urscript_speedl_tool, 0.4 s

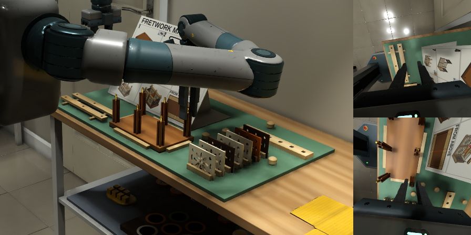R 63 647 1598, 0 100 0, 74 0 68, 28. L -225 581 1901, 0 100 0, 74 0 67, 38. Camera 747, 2 38 92, 100 -5 0

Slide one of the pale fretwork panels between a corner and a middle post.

speedl(in_tool([-0.111, -0.003, -0.089, 0.00, 0.00, 0.00]), a=5) # right
rq_move(207) # right
speedl(in_tool([0.001, 0.000, 0.000, 0.00, 0.00, 0.00]), a=5) # left
rq_move(179) # left
